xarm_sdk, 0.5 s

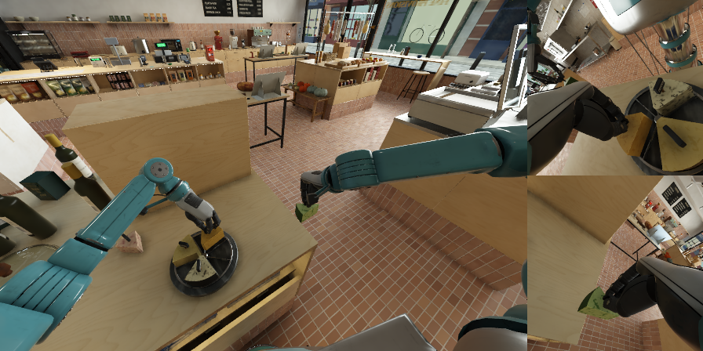R 420 -248 191, 0 0 -100, 100 0 0, 3, tips 16 35 124, 21 53 126, 4 54 125. L 460 63 114, 1 -3 -100, 53 85 -2, 3, tips 16 -36 125, 22 -54 126, 4 -54 126. Base. Camera 114 -23 599, 73 -21 -65, -27 -96 0
right.set_servo_cartesian([419.7, -248.3, 190.7, -180.0, 0.1, 90.2])
right.set_gripper_position(27)
right.move_thumb(15.8, 35.5, 124.3)
right.move_index(20.8, 53.2, 126.2)
right.move_middle(4.0, 54.0, 125.4)
left.set_servo_cartesian([459.6, 63.1, 113.8, -178.8, 1.6, 148.2])
left.set_gripper_position(27)
left.move_thumb(16.2, -36.0, 124.5)
left.move_index(21.7, -53.8, 125.8)
left.move_middle(4.1, -54.3, 125.6)
base.move(0.0, 0.0, 0.0)

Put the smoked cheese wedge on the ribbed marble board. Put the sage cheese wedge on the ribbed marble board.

right.set_servo_cartesian([419.8, -248.2, 191.1, -180.0, 0.1, 90.2])
right.set_gripper_position(0)
right.move_thumb(18.5, 50.3, 119.3)
right.move_index(20.1, 42.5, 122.2)
right.move_middle(4.4, 50.1, 123.5)
left.set_servo_cartesian([459.4, 61.9, 104.6, -178.8, 1.6, 146.1])
left.set_gripper_position(0)
left.move_thumb(17.9, -51.0, 119.5)
left.move_index(20.5, -43.7, 121.9)
left.move_middle(4.3, -49.6, 123.4)
